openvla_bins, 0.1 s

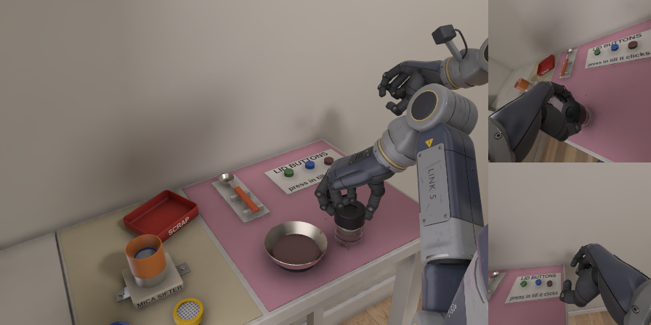R 283 -120 852, -58 64 50, -8 -66 75, 17, tips 16 25 107, 17 70 107, 6 44 74, -10 40 66, -22 39 60. L 185 82 729, 7 84 53, 90 17 -39, 44, tips 16 -17 124, 26 -75 125, 7 -76 126, -10 -43 56, -22 -41 51. Base. Camera 1358, -7 -84 -53

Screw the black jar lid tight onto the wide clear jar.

128 128 128 128 128 128 46 128 128 128 128 128 128 128 128 128 128 128 128 128 128 128 129 130 129 128 128 128 77 128 128 128 128 128 128 128 128 128 128 128 128 128 128 128 128 128 128
